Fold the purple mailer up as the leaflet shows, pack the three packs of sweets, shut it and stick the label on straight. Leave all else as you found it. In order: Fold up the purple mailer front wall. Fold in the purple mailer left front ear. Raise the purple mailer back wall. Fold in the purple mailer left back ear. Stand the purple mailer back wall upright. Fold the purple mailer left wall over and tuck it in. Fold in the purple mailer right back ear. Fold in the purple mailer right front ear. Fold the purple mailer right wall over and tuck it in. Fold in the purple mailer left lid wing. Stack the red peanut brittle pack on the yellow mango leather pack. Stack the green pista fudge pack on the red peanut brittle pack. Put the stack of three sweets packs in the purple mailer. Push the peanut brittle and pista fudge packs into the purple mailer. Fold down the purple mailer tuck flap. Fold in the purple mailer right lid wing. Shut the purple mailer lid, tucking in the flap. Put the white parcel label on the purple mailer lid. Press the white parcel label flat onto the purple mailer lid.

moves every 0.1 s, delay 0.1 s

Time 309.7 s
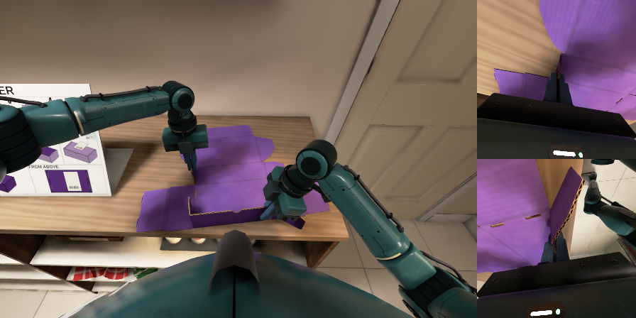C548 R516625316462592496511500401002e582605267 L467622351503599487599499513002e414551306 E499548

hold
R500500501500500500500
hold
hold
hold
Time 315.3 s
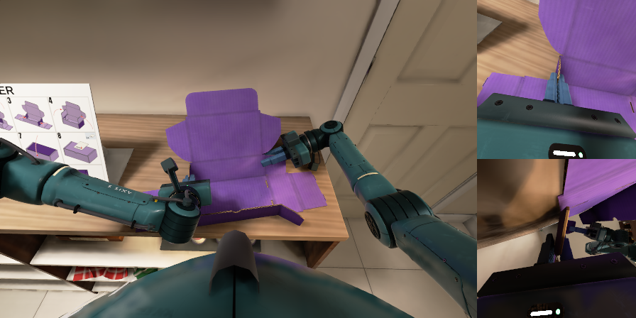C548 R517621358408533481515485402011e570588295 L468618340489553584599499514002e405559299 E499548

hold
R499502503
hold
hold
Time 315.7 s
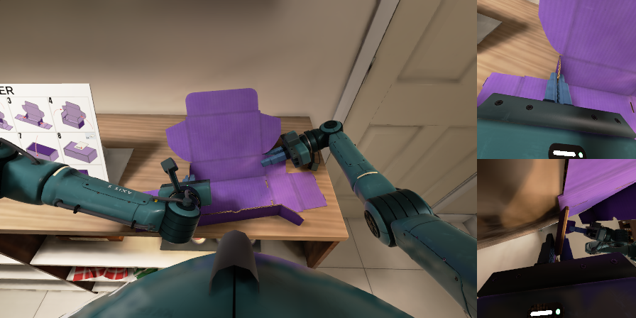C548 R517621358408533480515484402011e570587295 L468618340489553584599499514002e405559300 E499548

L500501501500500500500
hold
R500502503
hold
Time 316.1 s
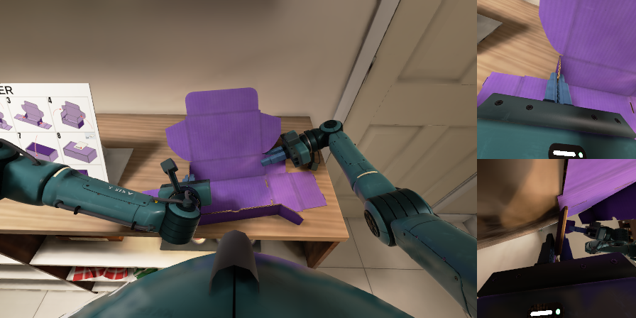C548 R517621358408533480515484402011e570587295 L468618340488552585599499514002e405560299 E499548

hold
L500501499498500500510
L500501499498500500509
hold
hold
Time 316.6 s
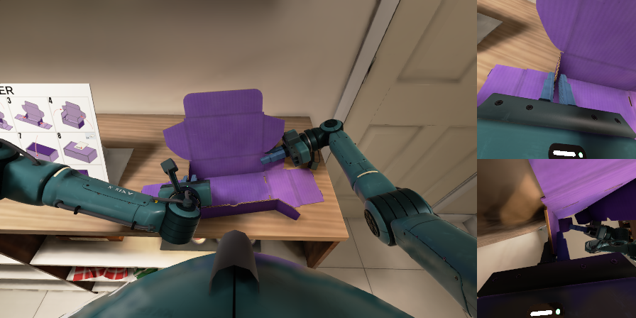C548 R516620358407532481515485402003e570587296 L468618339488553584599499514011e405560299 E499548

L500500502500500500509
hold
hold
hold
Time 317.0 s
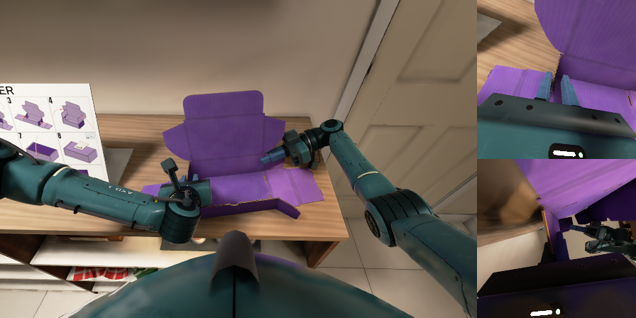C548 R516619358407532481515485402002e570587295 L468618340488553584599499514020e405560299 E499548

L500499500496501500500
L500490496487501499500
R501507500502501499500 L498480493479500498500
R501506495504501499500 L490476491473500497500e477465493
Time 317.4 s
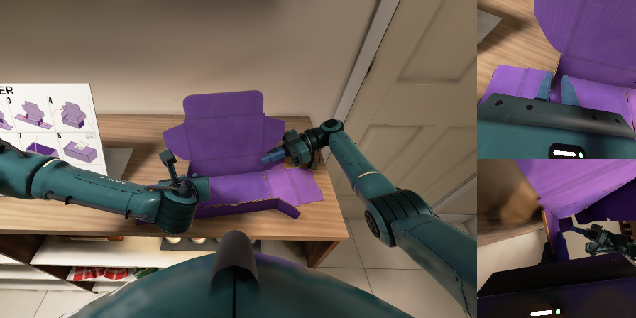C548 R516619358407532481515485402002e570587295 L468615338489563577599500514020e403557299 E499548

R502505489506502499500 L480479489469500495500e471464485
R503504484506501500500 L468489487466500494500e465473475
R503503483506501500500 L459502487466500494500e468483472
R503502485506501500500 L454513489471499495500
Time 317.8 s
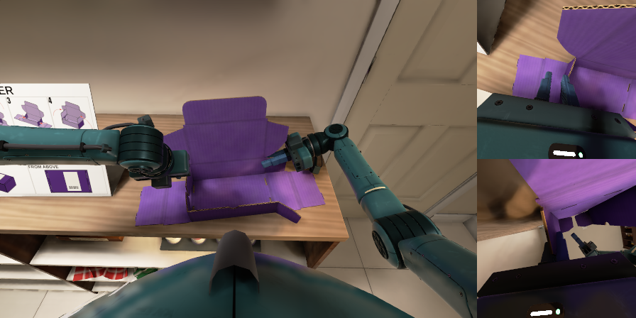C548 R517619354407533486512493401002e573594288 L457608333494591540599500513020e391543292 E499548

R502501486506500500500 L454520491476499496480
R502501491 L455527492482500497500
R501501496 L458530494487500498500
L467530496491500499500
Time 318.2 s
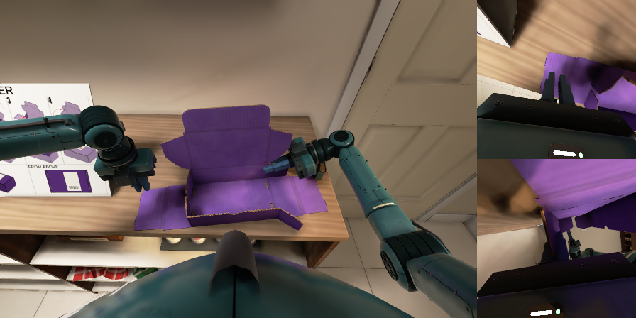C548 R518619349406533489511499401002e576599281 L436618330499600508599500514005e380543281 E499548

L478527497494500499500
L489523498497500500500
L496519499
L500513500e503502504
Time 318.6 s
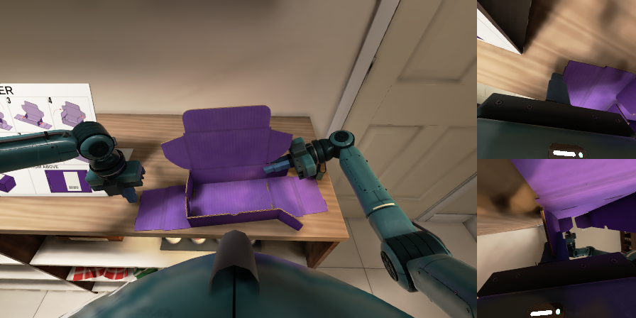C548 R518619349406533489512499401002e577599281 L428630328500600500599500513000e379548278 E499548

L500508501
L500503501
hold
hold
L503501504
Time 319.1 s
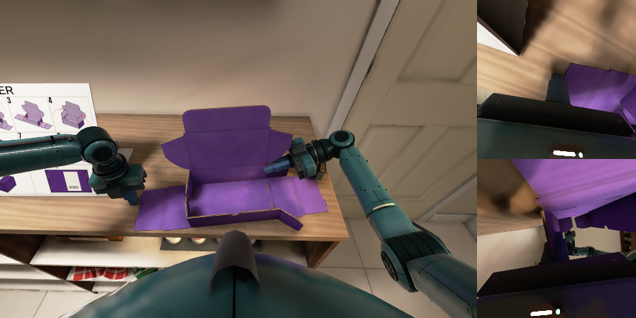C548 R518619349406533489512499401002e577599281 L428632329500600500599500513000e379547279 E499548

L506500507
L505499507
hold
hold
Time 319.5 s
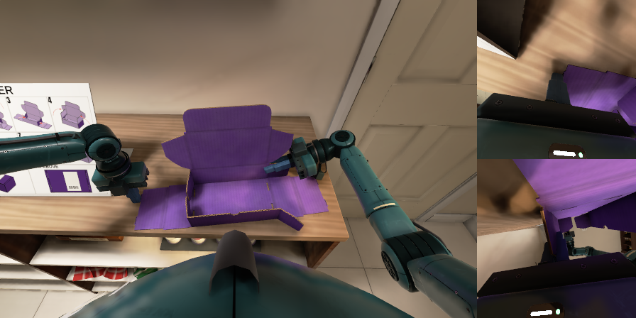C548 R519619349406534489511499401002e577599280 L429632330499600500599501514000e381547280 E499548

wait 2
L503495501501501496500
L505489501501502494500
L507483501501501494500
L510479501501500494500
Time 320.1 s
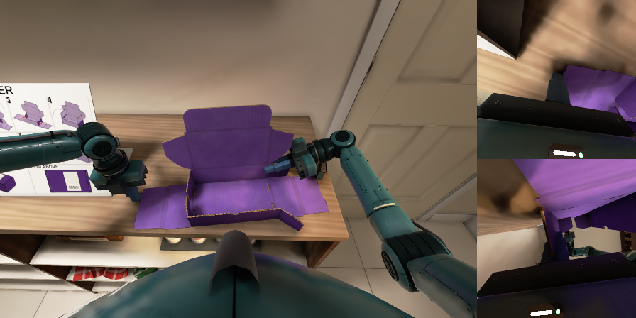C548 R519619349406533489511499401002e577599281 L430630330503600500599497512000e380547279 E499548

L516477502501500493500
L521478502501501492500
L526481503501501493500
L526486503501500493500
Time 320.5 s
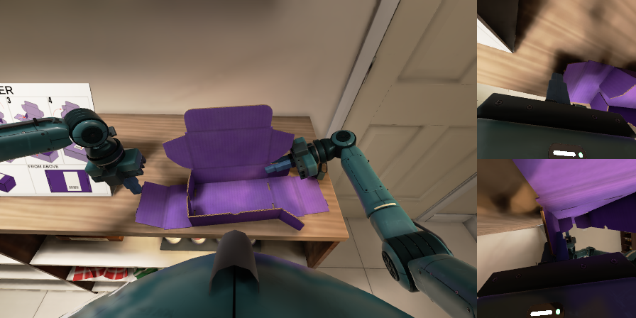C548 R519619349406534489511499401002e577599281 L434620331511599501599488512000e378545277 E499548

L504494500503500492500
L478503497505500491500
L469516497504500490500
L473527498502501491500e490506479
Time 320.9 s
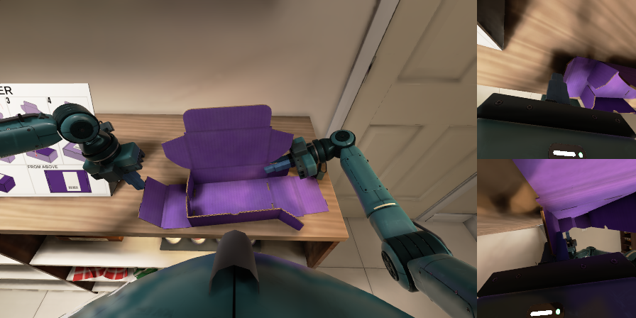C548 R518619349406533489512499401002e577599281 L435617331522597505597477511000e375545273 E499548

L485530499502500491500e495506488
L496527500502500491500
L507515501503500492500
L516502503505500491500
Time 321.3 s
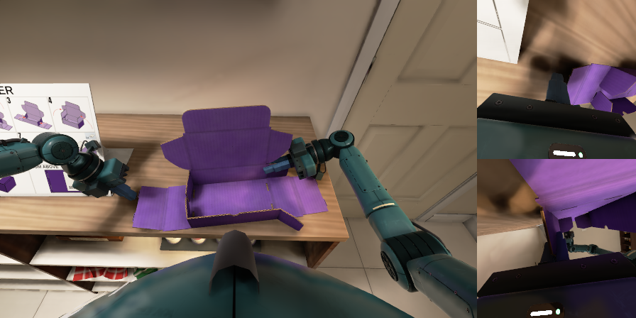C548 R518619349406533489512499401002e577599281 L428629330536593508593464510000e372548267 E499548

L519494502506501488500
L516490502506502486514
L513488503508502487500
L510485503508501489525
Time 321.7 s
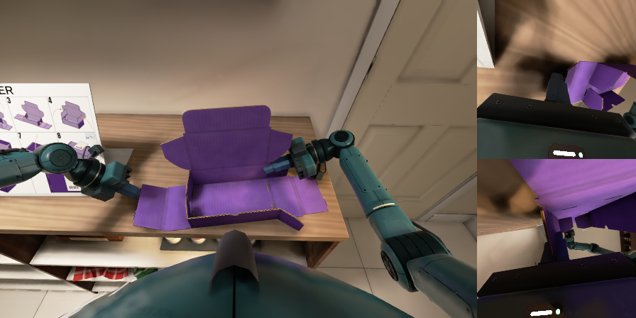C548 R518619349406533489512499401002e577599281 L435628331551585514585448505003e372550264 E499548

L513475500508501490500
L519468498508502491521
L524473502506503489500
R500502501 L526484507505503486519
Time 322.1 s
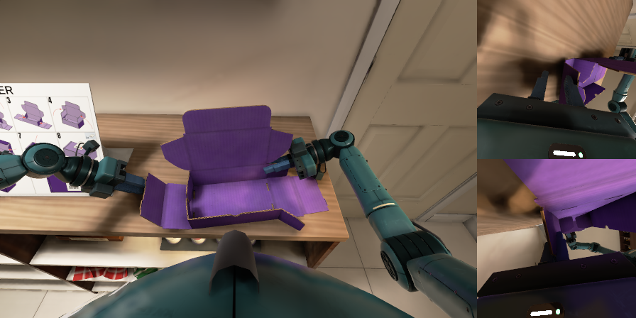C548 R518619349406533488512499401002e577599281 L441618331564574523576435496036e370549259 E499548

L523494507504503486500
L520500504504503489515
L519505503503502492500
L520507502503501495497e506508510
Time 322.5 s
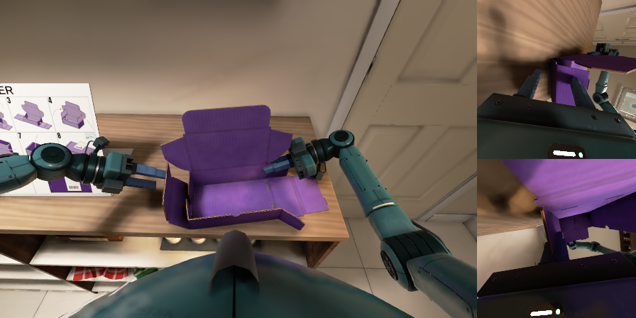C548 R518619349407534488512499401002e577599281 L451614333577559524562423488064e371553261 E499548

L522506502502500501500
L523503502501499506500
L522499502501497511500
L519497502502496515500
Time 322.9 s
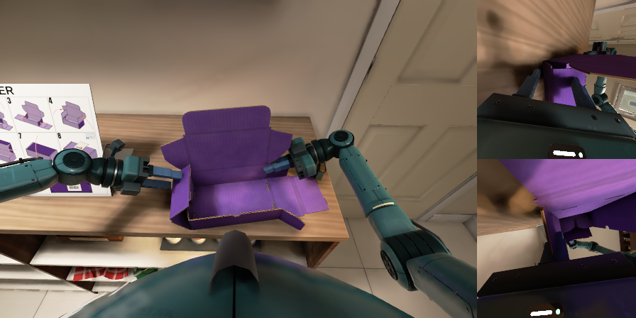C548 R518619349407534488512499401002e576599281 L460615335578557526561422485061e374555266 E499548

L517496502502496515500
L515498501502495515500
L513500501503495515500
L513503502504494517500
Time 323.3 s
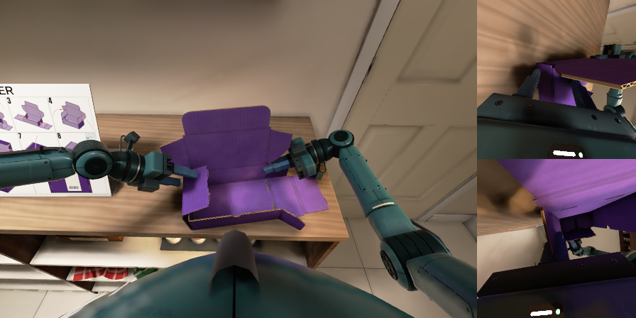C548 R518619349407534488512499401002e576599281 L468614335562571532577438487061e377546276 E499548

L514505503506492520496
L510509503508491521500
L505512503509491520491
L499515501509491518500
